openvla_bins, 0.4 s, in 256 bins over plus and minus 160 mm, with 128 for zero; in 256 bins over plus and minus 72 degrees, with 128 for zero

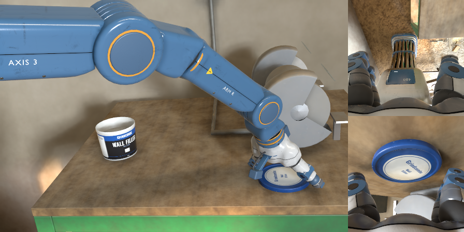R 246 117 856, 42 64 65, -68 -26 69, 115, tips 0 -80 111, 15 76 115, -15 76 115. L -432 -111 820, 11 93 36, 99 -5 -16, 115, tips 0 72 116, 15 -71 117, -15 -71 117. Camera 473, -11 -93 -36

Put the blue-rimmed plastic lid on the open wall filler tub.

131 134 134 128 128 128 255 128 128 128 128 128 128 128 128 128 128 128 128 128 128 128 255 128 128 128 128 128 128 128 128 128
